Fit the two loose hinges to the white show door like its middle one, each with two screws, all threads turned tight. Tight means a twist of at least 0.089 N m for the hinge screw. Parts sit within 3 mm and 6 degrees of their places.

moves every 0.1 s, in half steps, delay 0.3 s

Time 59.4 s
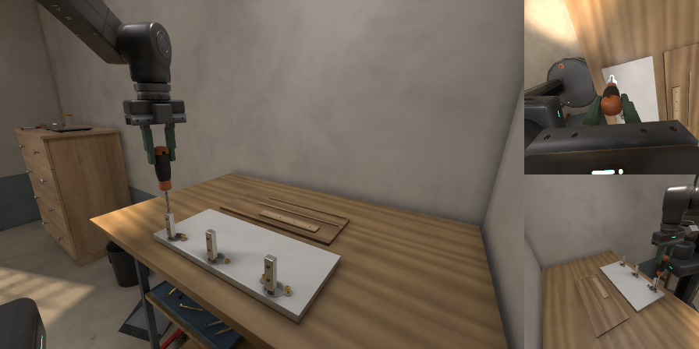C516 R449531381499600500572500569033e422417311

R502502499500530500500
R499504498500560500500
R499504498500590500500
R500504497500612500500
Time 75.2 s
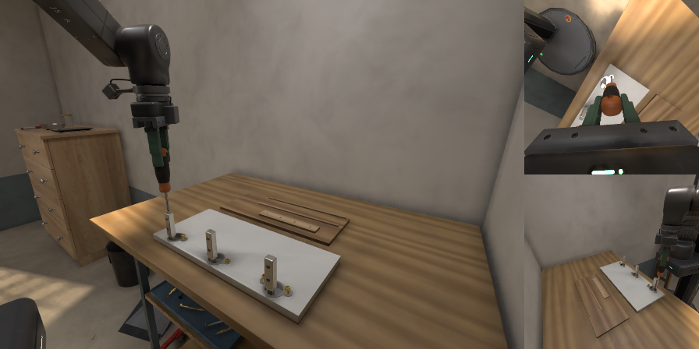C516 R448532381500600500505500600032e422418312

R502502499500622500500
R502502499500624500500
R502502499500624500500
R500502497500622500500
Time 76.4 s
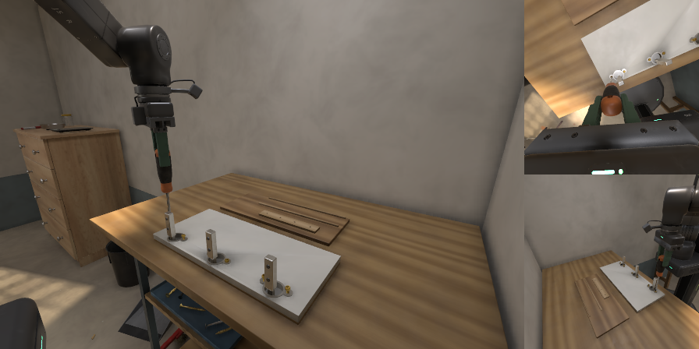C516 R449533381500600500545500411032e422418312

R500504497500622500500
R500504497500622500500
R500502497500622500500
R500502497500622500500
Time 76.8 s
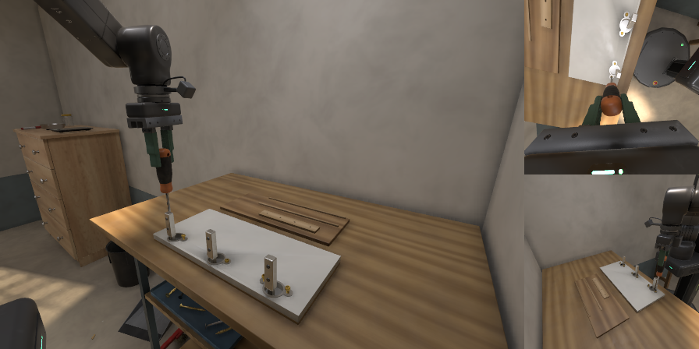C516 R449533380500600500458500409032e422418312

R499502498500614500500
R499502498500574500500
hold
R500502497500506500500
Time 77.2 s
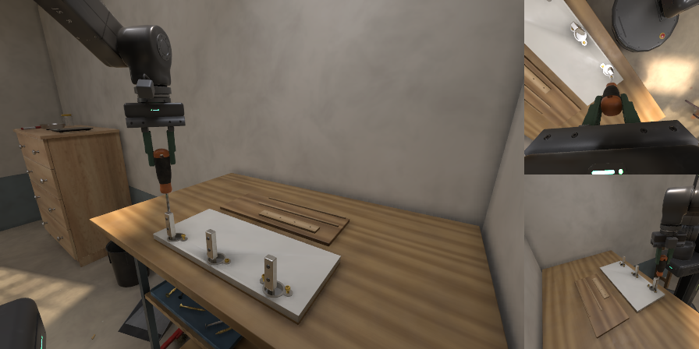C516 R449533380500600500403500475032e422418312

hold
hold
R500496497
R500490497500496500500
R500490497500464500500
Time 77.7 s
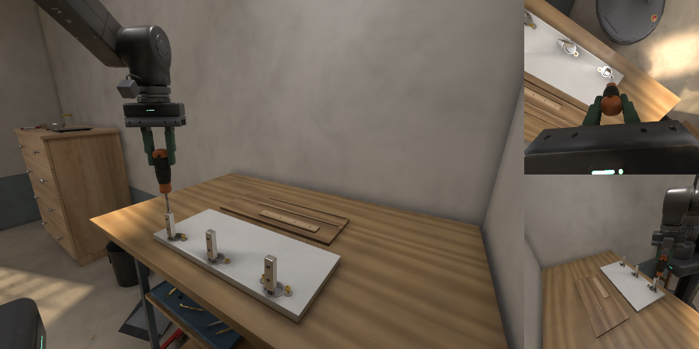C516 R449533380500600500400500497032e422418312

R500494500500430500500
R500498500500402500500
R502498499500388500500
R500498497500382500500
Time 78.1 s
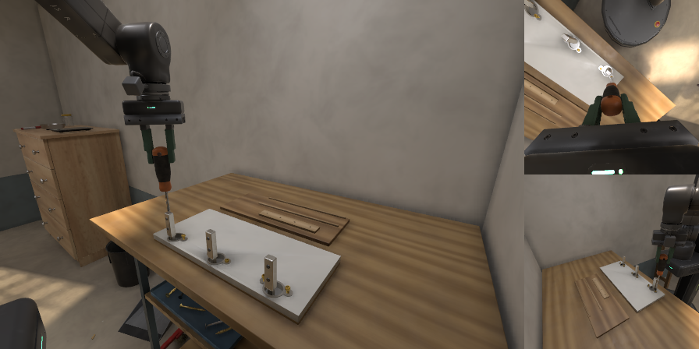C516 R449531380500600500402500478032e422417311

R502498499500380500500
R502500499500380500500
R502500499500380500500
R499498498500380500500
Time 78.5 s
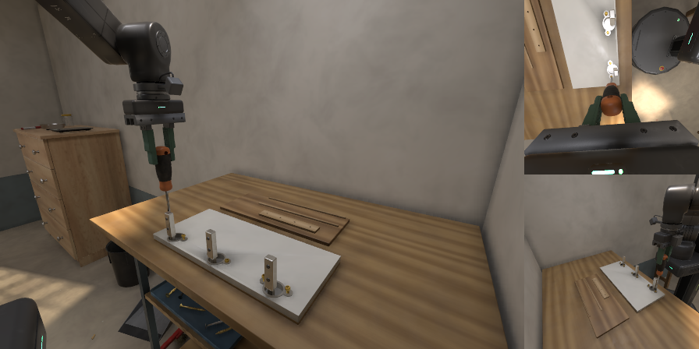C516 R449531380500600500450500413032e422417311

R499498498500380500500
R500498500500380500500
R500500500500380500500
R500500500500380500500
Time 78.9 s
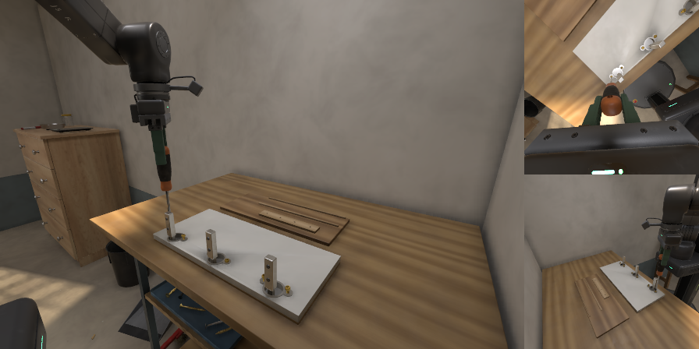C516 R449531380500600500537500407032e422417311

R500498497500380500500
R500498497500380500500
R499498498500380500500
R499498498500380500500
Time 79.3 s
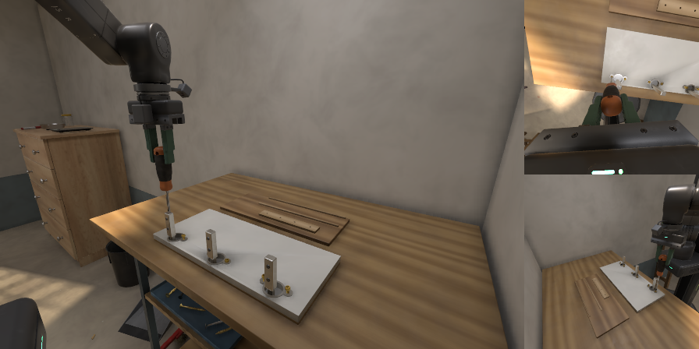C516 R449532381500600500592500460032e422418311

R499498498500378500500
R500498497500378500500
R500500497500380500500
R500500497502380499500
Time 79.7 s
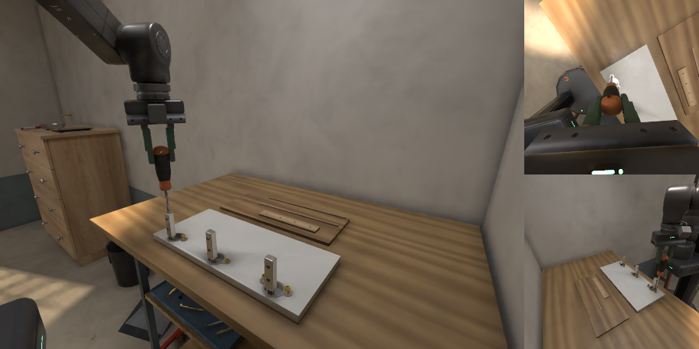C516 R449531381500600500588500547032e422418311

R500500497502388499500
R500504497500430500500
R500510497500480500500
R500508500500532500500
